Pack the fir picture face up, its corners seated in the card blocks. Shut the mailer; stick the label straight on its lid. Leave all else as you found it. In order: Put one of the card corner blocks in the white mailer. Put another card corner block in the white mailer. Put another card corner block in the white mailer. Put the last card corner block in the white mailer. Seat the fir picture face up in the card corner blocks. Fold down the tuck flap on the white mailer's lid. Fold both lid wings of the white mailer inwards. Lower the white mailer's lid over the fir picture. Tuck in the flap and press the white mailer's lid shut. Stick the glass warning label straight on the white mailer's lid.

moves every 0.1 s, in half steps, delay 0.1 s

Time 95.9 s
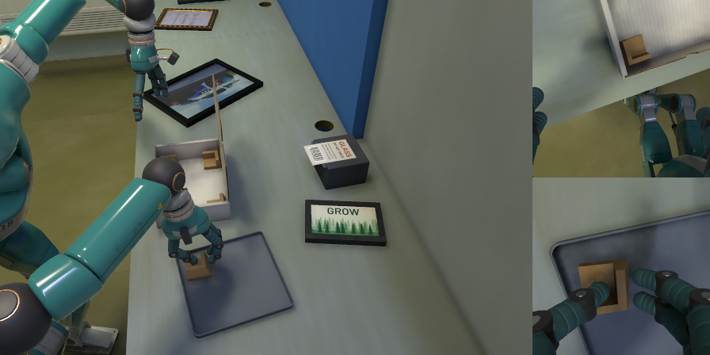C544 R466691389517598504597483520020t500481646i512518646m488518647e416638323 L428657481497598483483483403126t500575645i512426647m488426647e380607547

hold
hold
Rt500505500i500495500m500495500
hold
Rt500505500m500495500
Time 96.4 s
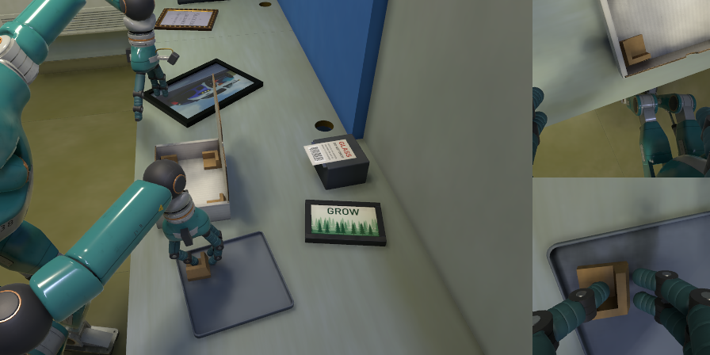C544 R466692389517598504597483520018t500482646i512517646m488517647e416639323 L428657481497598483483483403126t500575645i512426647m488426647e380607547

Rt500505500i500495500m500495500
Rt500505500i500495500m500495500
Rt500505500i500495500m500495500
Rt500502499i500499499m500499499
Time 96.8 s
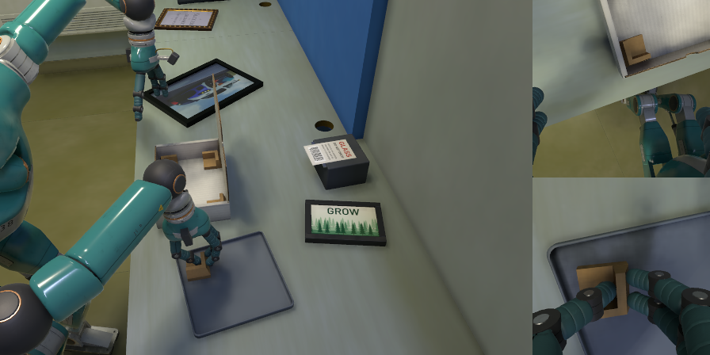C544 R466692389517598504597483520007t500488646i512512647m488512647e416639323 L428657481497598483483483403126t500575645i512426647m488426647e380607547

Rt500505497i500497498m500497498
Rt500508496i500495497m500494497
Rt500509496i500493497m500493497
R500494500
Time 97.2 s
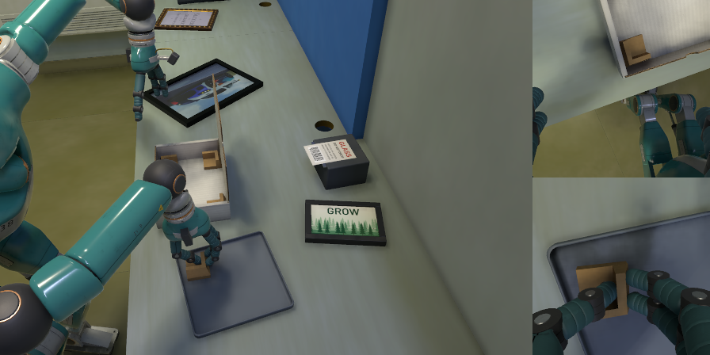C544 R466692389517598504597483520005t500489645i512511646m488511646e416639323 L428657481497598483483483403126t500575645i512426647m488426647e380607547

R500480500
R500460503500502500500
R497440509500504500500e507464507
R491434527500516503500e514458524
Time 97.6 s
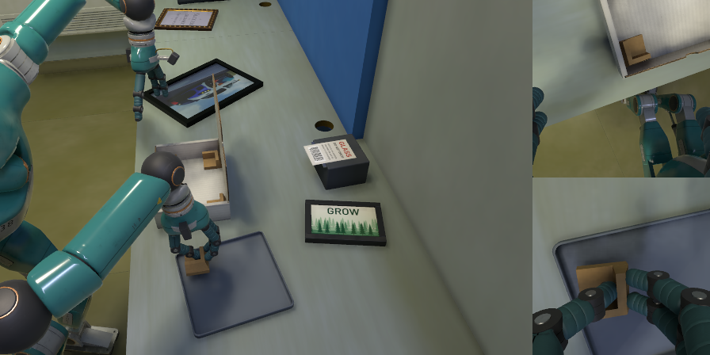C544 R466686389517599503597483519005t500489645i512511646m488511646e416637323 L428657481497598483483483403126t500575645i512426647m488426647e380607547

R483440553500534503500
R471452575502552504500
R460462586502562504500
R456468591500568506500e518478583
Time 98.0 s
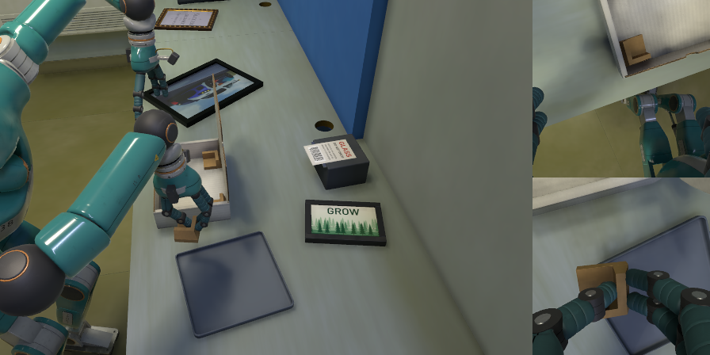C544 R461674401515599500598486490005t500489645i512511646m488511646e420629332 L428657481497598483483483403126t500575645i512426647m488426647e380606547

R459472585499570504500e513460580
R466478575499570501500e507456575
R471486566499570501500e502456574
R478498556497568500500e498472564
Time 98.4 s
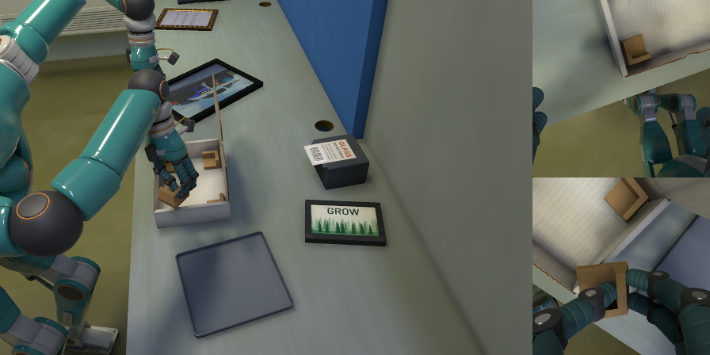C544 R452669419510599492581488442005t500489645i512511646m488511646e423622350 L428657481497598483483483403126t500575645i512426647m488426647e380607547

R483508547497568497500e498492561
R487518540497568497500e496502554
R491522533497566497500
R492520526496556496500
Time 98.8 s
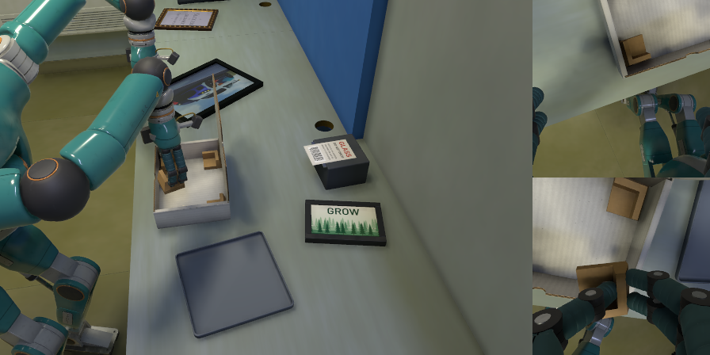C544 R448671428505599486542485411005t500489645i512511646m488511646e422619364 L428657481497598483483483403126t500575645i512426647m488426647e380606547

R495516517497540497500
R499508510500522497500
R500502503500510497500
R499500501
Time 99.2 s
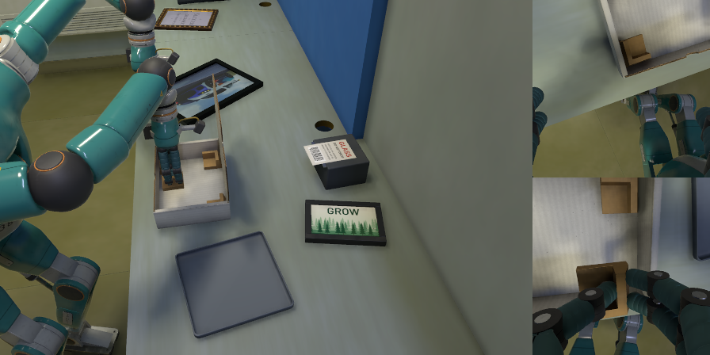C544 R447674432503599483517483403005t500489645i512511646m488511646e422620370 L428657481497598483483483403126t500575645i512426647m488426647e380606547

hold
hold
R500516503
R500534506
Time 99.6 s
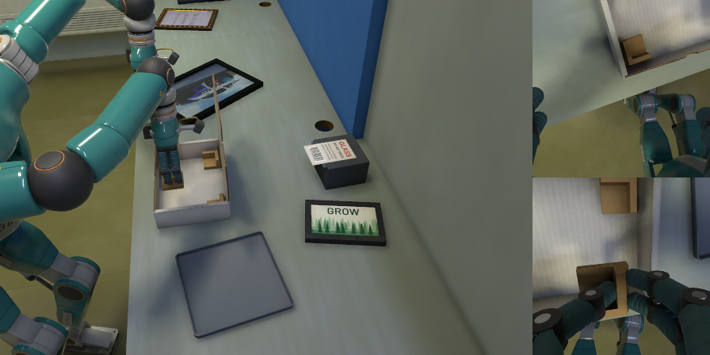C544 R447674432504598483516483403005t500489645i512511646m488511646e421620370 L428657481497598483483483403126t500575645i512426647m488426647e380606547

R502554510499500501500
R502564513
R500562511
R500548506
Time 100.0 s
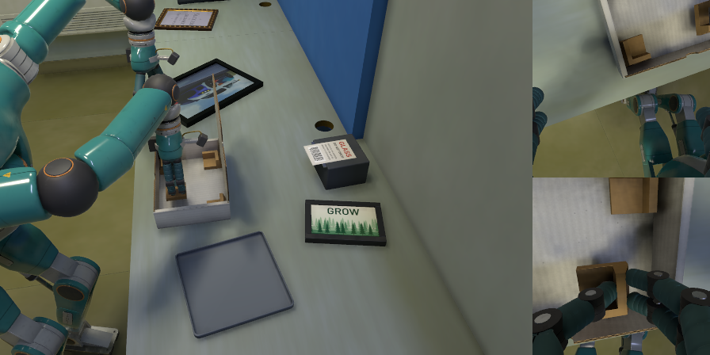C544 R447686434503598482517482403005t500489645i512511646m488511646e421627373 L428657481497598483483483403126t500575645i512426647m488426647e380606547

R500534503
R500520500
R500508500
hold
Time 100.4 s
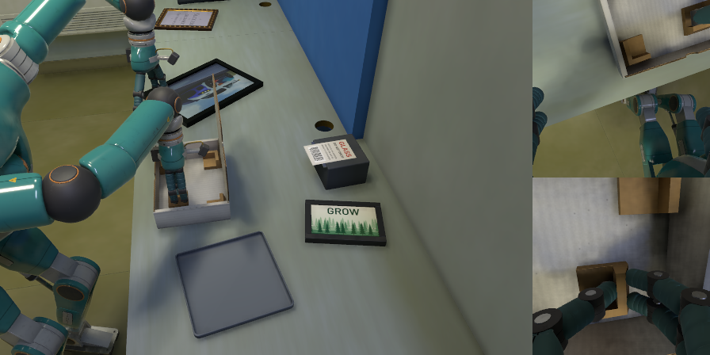C544 R447693435503598482517482403005t500489645i512511646m488511646e421631374 L428657481497598483483483403126t500575645i512426647m488426647e380606547

R500500500
hold
Rt500506497i500495498m500495498
Rt500502499i500498499m500498499
R500496500t500499500i500501500m500501500
R500490500501500501500t500498500i500502500m500502500
R501484501t500497500i500504500m500504500
